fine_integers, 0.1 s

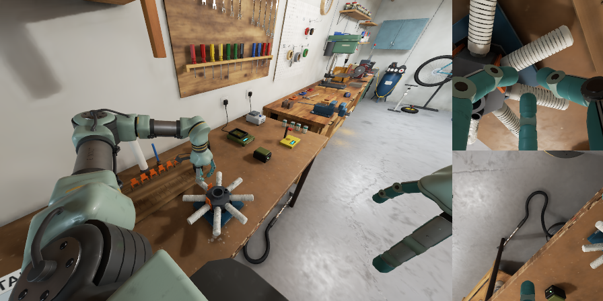R 365 -116 374, 0 0 -100, 0 100 0, 142, tips 0 -82 147, 71 41 147, -71 41 147. L 414 432 138, 1 -1 -100, 10 99 -1, 22, tips 0 18 147, 17 -9 147, -17 -9 147. Base. Head 38 36. Camera 95 55 633, 64 50 -59, 61 -79 0
36475,-11590,37444,-35,-31387,-14,14210,0,-8182,14668,7070,4080,14674,-7071,4081,14674,41408,43200,13760,1596,31301,-101,2202,0,1838,14663,1689,-931,14687,-1706,-917,14689,0,0,0,6606,6296

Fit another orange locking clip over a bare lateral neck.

36508,-11494,37435,-32,-31390,-10,14210,0,-8180,14669,7068,4079,14675,-7068,4079,14675,42755,52042,13898,1662,31302,511,2387,0,1965,14653,1773,-989,14684,-1746,-960,14705,0,-2,0,6603,6297
